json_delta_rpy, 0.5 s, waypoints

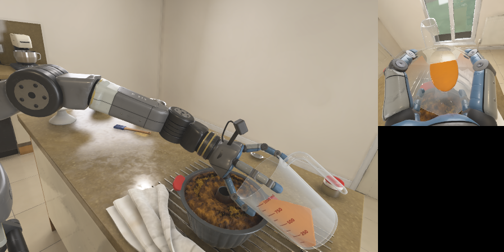R 482 -551 1132, 29 -90 -32, -60 9 -80, 113, tips 0 -61 124, 61 0 124, 0 66 124, -61 0 124. Camera 110 -634 1384, 71 58 -39, 67 -74 10

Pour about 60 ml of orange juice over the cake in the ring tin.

{"arm": {"position": {"x": 0.7, "y": 1.5, "z": -0.2}, "rotation": {"roll": -3.6, "pitch": -1.1, "yaw": 0.6}, "grip": 0.78, "thumb": {"thumb_x": -2.0, "thumb_y": 31.4, "thumb_z": -0.1}, "index": {"index_x": -34.0, "index_y": -14.0, "index_z": 0.0}, "middle": {"middle_x": -12.0, "middle_y": -22.0, "middle_z": 4.0}, "ring": {"ring_x": 51.0, "ring_y": -13.0, "ring_z": -8.0}}}
